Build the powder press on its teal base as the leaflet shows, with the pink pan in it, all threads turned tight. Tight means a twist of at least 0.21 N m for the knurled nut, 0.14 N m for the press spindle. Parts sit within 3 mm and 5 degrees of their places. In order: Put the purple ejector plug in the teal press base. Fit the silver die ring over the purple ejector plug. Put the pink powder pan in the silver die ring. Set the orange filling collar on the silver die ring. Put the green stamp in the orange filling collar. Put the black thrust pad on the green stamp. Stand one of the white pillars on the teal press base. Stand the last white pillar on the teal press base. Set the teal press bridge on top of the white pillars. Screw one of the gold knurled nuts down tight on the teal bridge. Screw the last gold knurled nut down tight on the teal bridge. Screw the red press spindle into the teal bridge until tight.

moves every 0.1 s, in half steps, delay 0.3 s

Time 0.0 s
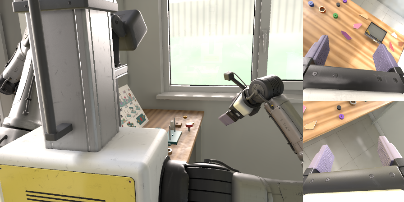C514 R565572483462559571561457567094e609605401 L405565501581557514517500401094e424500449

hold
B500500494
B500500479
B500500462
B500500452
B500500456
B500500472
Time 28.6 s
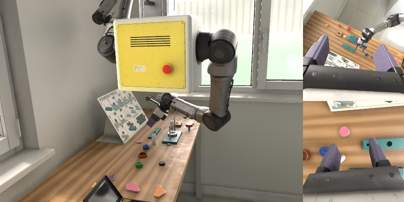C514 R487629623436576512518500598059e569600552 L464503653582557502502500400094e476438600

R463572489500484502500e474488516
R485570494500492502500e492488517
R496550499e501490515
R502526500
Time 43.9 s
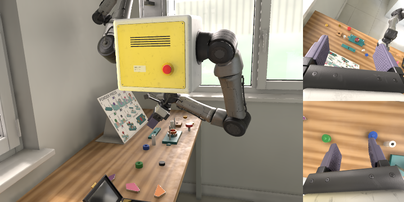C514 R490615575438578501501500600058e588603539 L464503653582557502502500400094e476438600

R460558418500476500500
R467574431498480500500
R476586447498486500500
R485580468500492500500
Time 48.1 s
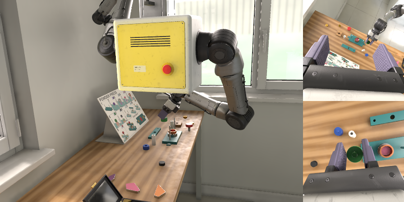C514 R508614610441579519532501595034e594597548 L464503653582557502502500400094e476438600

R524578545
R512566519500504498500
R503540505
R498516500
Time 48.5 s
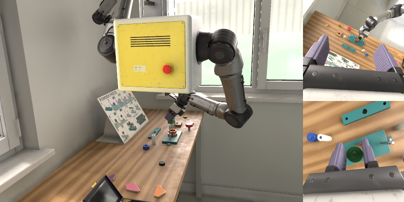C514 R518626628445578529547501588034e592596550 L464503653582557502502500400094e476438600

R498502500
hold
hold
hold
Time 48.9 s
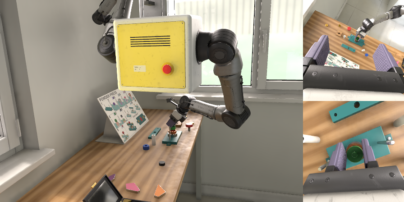C514 R520635631446579530549500587034e590597550 L464503653582557502502500400094e476438600

hold
R500500498
hold
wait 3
R498504500501500502500
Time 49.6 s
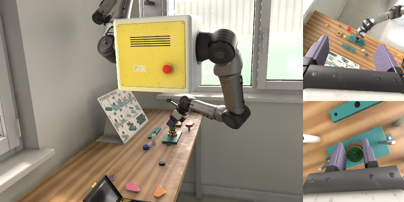C514 R520635631446579530548500587034e590597549 L464503653582557502502500400094e476438600

R498508500
R500512500
R501510502
R500512502
R500512500
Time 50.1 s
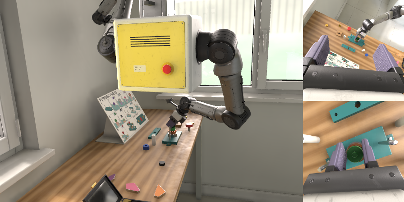C514 R519636631445578530548500587034e590598549 L464503653582557502502500400094e476438600

R500512498
R500512500
R500510500
hold
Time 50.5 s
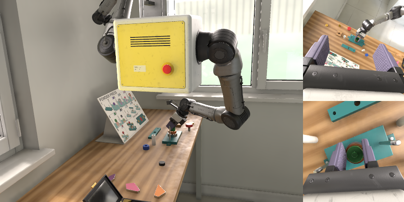C514 R519638631445578530548500587034e590598549 L464503653582557502502500400094e476438600

hold
R500500500500500500511
hold
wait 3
R500500500
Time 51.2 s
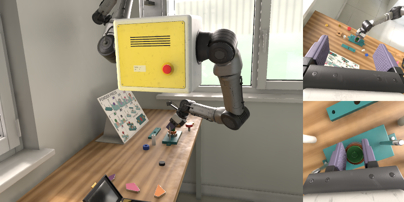C514 R519640631445578530548500588034e589598549 L464503653582557502502500400094e476438600

R500494500
R500468498
R500440492500498500500
R494420472500494500500
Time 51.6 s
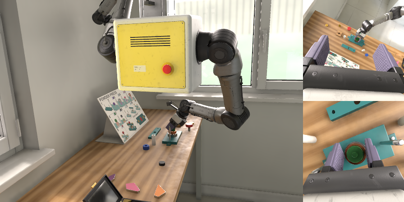C514 R519640631445578530548500587045e589598549 L464503653582557502502500400094e476438600

R486420445498486500503
R480438419499480498500
R478460402499476498500
R476482392498476500500
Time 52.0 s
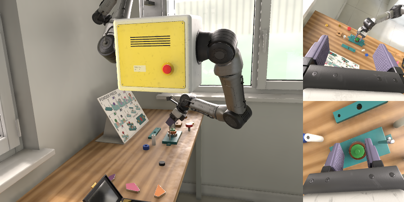C514 R519629629445578530547500588045e593597549 L464503653582557502502500400094e476438600

R474496387498474500500
R473508389500474500500e512516451
R475516389500474500500e508516450
R475522389498474500500e508512450
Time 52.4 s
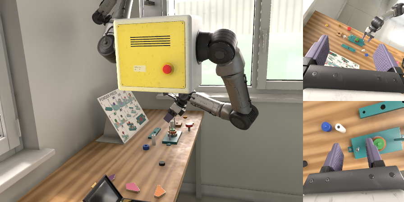C514 R515620610442579521533500594048e598597543 L464503653582557502502500400094e476438600

R476526392499474498503
R476532395500474498500
R477538396500474500500
R479544398498474500500
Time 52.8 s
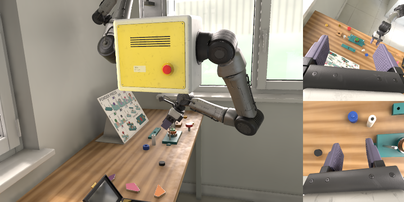C514 R509622587440579510516500599048e601600533 L464503653582557502502500400094e476438600

R480548401499476498500
R479554407500480498500
R481560417500484500500
R487558441
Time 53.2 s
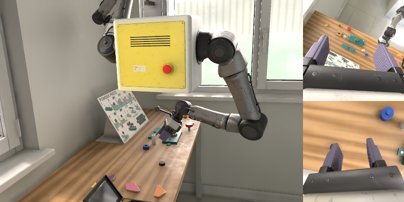C514 R504630566440580498497500600051e602601524 L464503653582557502502500400094e476438600

R494548466
R497526485
R499510496
hold
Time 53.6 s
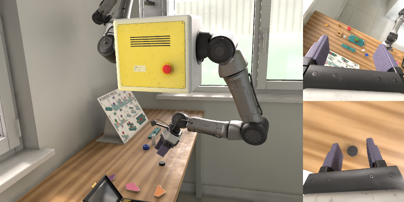C514 R501642549441580492486500599051e600603516 L464503653582557502502500400094e476438600

hold
hold
hold
R500498502
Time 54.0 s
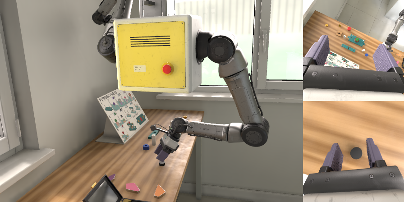C514 R500645547441580492486500599051e600603514 L464503653582557502502500400094e476438600

hold
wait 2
R502514500500498498493
R502528500500498498491
R502536500
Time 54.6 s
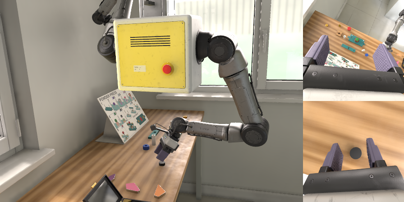C514 R500645547441580492486500599051e600603514 L464503653582557502502500400094e476438600

R500532498
R500520498
hold
hold
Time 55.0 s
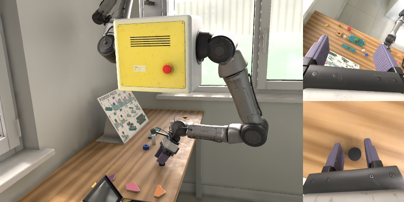C514 R500650548442581491485500599042e599604514 L464503653582557502502500400094e476438600

R500500500500500500479
hold
hold
hold
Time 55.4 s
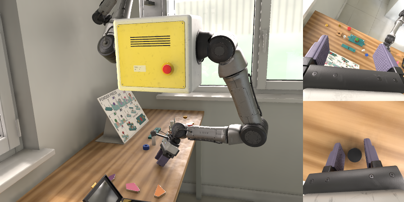C514 R500652547442581491485500599038e599604514 L464503653582557502502500400094e476438600

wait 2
R502476509
R505452522500502500500
R511440550500506500500
R517442574500512500500
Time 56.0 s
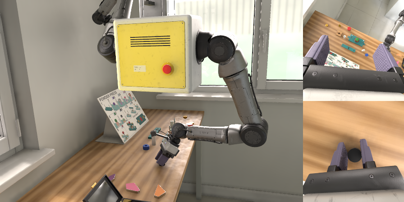C514 R500652547442581491485500599029e599604514 L464503653582557502502500400094e476438600

R519444591500518500500
R520448597500522500500
R520450599500524500500
R519452601500526500500
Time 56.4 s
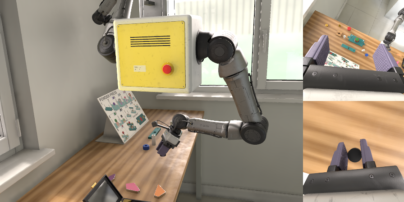C514 R502641556441581494490500599029e601603519 L464503653582557502502500400094e476438600

R521458602500526500500
R521460602500526500500
R523464604502526500500
R522468606502526500500
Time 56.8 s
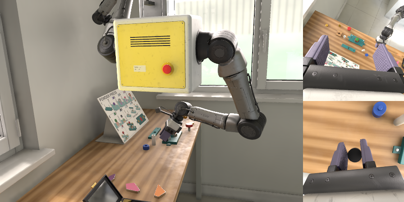C514 R507631577441581504506500600029e601601528 L464503653582557502502500400094e476438600

R524474606500526500500
R524480608500526500500
R524494608500526500500
R522508606500524500500
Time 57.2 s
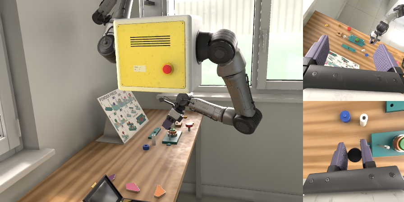C514 R512623598442580515525500597029e599599538 L464503653582557502502500400094e476438600

R521534593500522500500
R517554576502516500500
R510564544502510500500
R506558520e479510495
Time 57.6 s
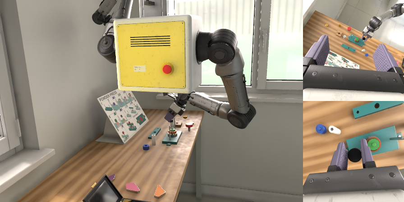C514 R517622620446581524541501591029e595596549 L464503653582557502502500400094e476438600

R501536502
R500514500
R500502500500500498500
hold
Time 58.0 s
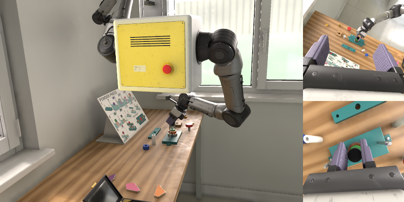C514 R519633631448580529549500587029e591596551 L464503653582557502502500400094e476438600

hold
hold
hold
R500502500
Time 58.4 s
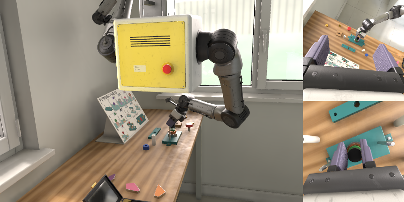C514 R519635631448580529549500587029e590597551 L464503653582557502502500400094e476438600

R500504500
R500508498
R500510498
R500512500
R500512500
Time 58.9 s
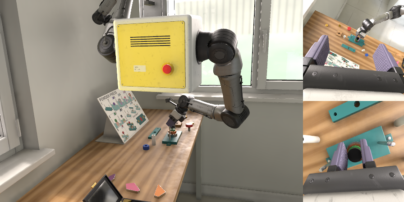C514 R519635631448581529549500587029e590597551 L464503653582557502502500400094e476438600

R500510500
hold
hold
R500500500500500500511
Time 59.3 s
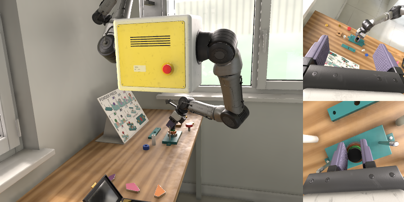C514 R519637631448581529549500587029e589597550 L464503653582557502502500400094e476438600

hold
hold
hold
hold
R498482500
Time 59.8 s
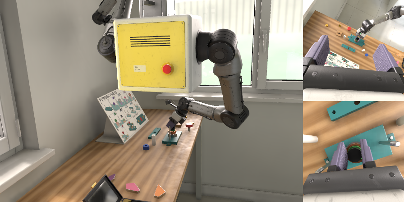C514 R519638631448580529549500587033e589597550 L464503653582557502502500400094e476438600

R497458497
R486444490500496500500
R471450477500490502503
R449468457501484502500
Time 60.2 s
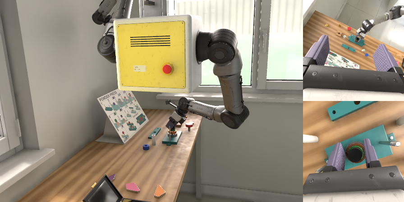C514 R519637631448581529549500587040e589597550 L464503653582557502502500400094e476438600

R431486443501480502500
R421498434501478502500
R417500433501478504500
R426510439501480504500
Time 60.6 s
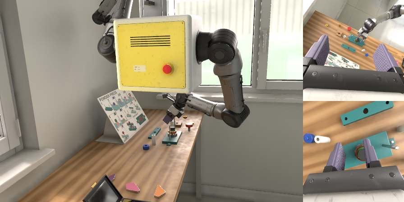C514 R513627626446580526543500590040e590597551 L464503653582557502502500400094e476438600

R440522451500484502500
R460534468500490502500
R479540483
R494532492500498500500
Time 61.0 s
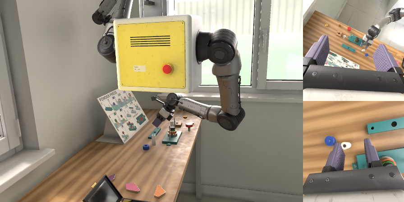C514 R497627613441578518529500596043e584599549 L464503653582557502502500400094e476438600

R499516498
hold
hold
R499516498500500500494
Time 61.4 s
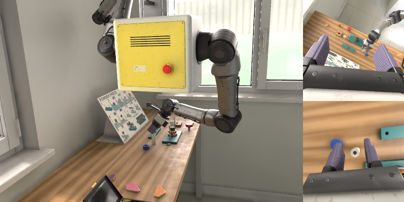C514 R492635608440578515525500597043e581601547 L464503653582557502502500400094e476438600

R499534498500500500491e491510487
R499544498
R500538500
R500524500
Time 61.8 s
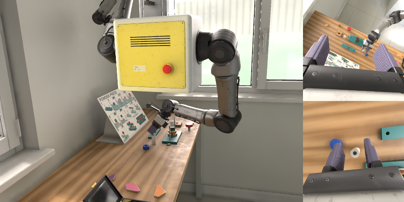C514 R492636609440578515524500597043e580601547 L464503653582557502502500400094e476438600

hold
hold
R500500500500500500480
hold
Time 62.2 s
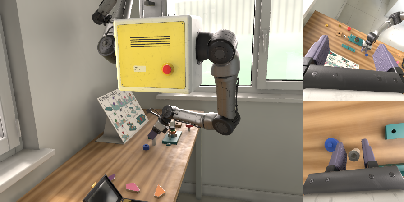C514 R491643608439578515524500597034e579603545 L464503653582557502502500400094e476438600

hold
hold
hold
R500498500500500500492
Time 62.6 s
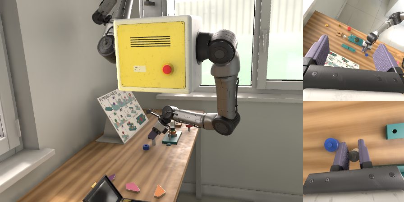C514 R491644608439578515524500597021e578603545 L464503653582557502502500400094e476438600

hold
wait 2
R506472501
R514442503500504500500
R532418512500512500500
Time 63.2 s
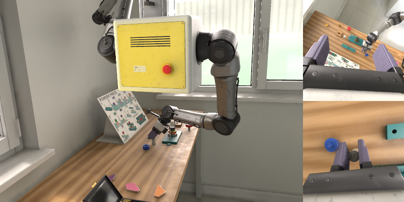C514 R491643608439578515524500597021e578603545 L464503653582557502502500400094e476438600

R550410516500520500500
R565410520500526500500
R570414519500526500500
R570430519500522500500
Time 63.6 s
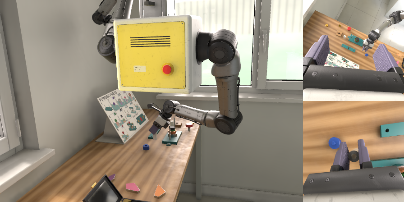C514 R494634609440578517528500596021e582602546 L464503653582557502502500400094e476438600

R563450519500518500500
R546486513500512500500
R525514508
R510520502
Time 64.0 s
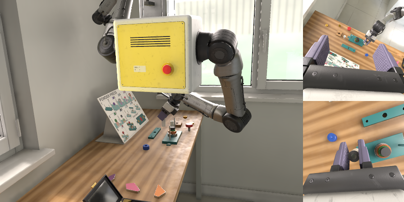C514 R508616613444578528544500590021e591599545 L464503653582557502502500400094e476438600

hold
hold
hold
R498504500
